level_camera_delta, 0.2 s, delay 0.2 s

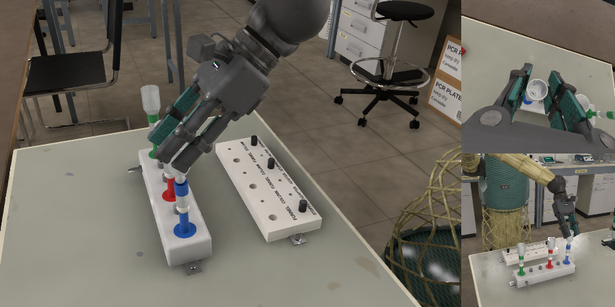R -73 292 441, -65 73 -23, -33 0 94, 31. Camera 497, 0 57 82, 100 -1 0

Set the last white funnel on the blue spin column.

R500515500500500500494
